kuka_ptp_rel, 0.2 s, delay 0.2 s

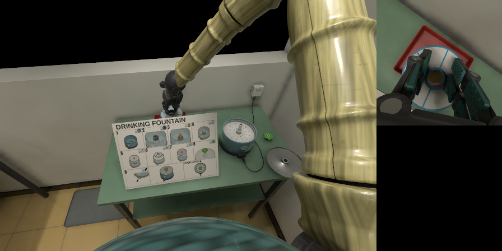R joints 129 12 24 106 93 21 70, 814 -87 960, 41 10 -91, 23 -97 0, 37. Torso joints 689. Base. Head -13 46. Camera 129 -19 1538, 67 -16 -72, -23 -97 0

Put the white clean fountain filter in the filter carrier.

PTP_REL {A1 3.12, A2 1.99, A3 -2.92, A4 3.15, A5 -2.51, A6 0.52, A7 4.90}
GRIP(27.7)
